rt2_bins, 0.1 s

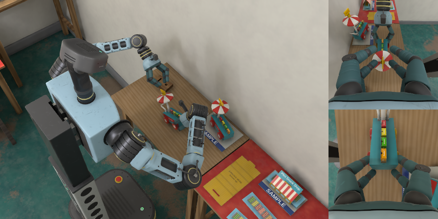R 447 -107 78, 1 44 -90, 100 -2 0, 49, tips 19 -31 130, 19 34 131, -19 27 131, -19 -25 130. L 453 62 224, -4 -82 -57, -100 3 2, 26, tips 19 21 131, 19 -21 131, -19 -21 131, -19 21 131. Base. Camera -230 -840 1578, 35 46 -81, 78 -63 -2

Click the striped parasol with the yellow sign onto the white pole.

0 128 128 128 128 128 128 178 128 128 128 128 128 128 128 128 129 128 128 128 126 138 131 128 128 128 195 128 128 128 128 128 128 128 128 128 128 128 128 128 128 128
